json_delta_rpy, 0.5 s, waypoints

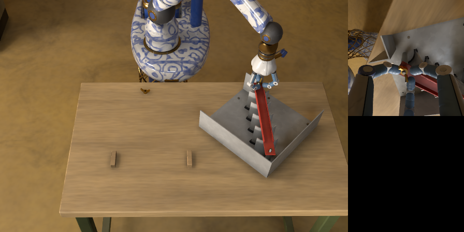R 365 364 973, 0 1 -100, 100 3 0, 22, tips 0 -20 133, 16 9 133, -8 17 131. Base. Camera 1423 14 2141, -62 2 -79, 2 100 1

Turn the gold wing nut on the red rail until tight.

{"arm": {"position": {"x": -3.4, "y": -0.1, "z": -1.1}, "rotation": {"roll": 0.1, "pitch": 0.1, "yaw": -0.8}, "grip": 0.16, "thumb": {"thumb_x": 0.0, "thumb_y": 4.2, "thumb_z": -2.1}, "index": {"index_x": -0.4, "index_y": -0.3, "index_z": 0.6}, "middle": {"middle_x": -15.5, "middle_y": -18.3, "middle_z": 0.1}}, "base": {"forward": -0.1, "left": 0.2, "turn_left": 0.1}}
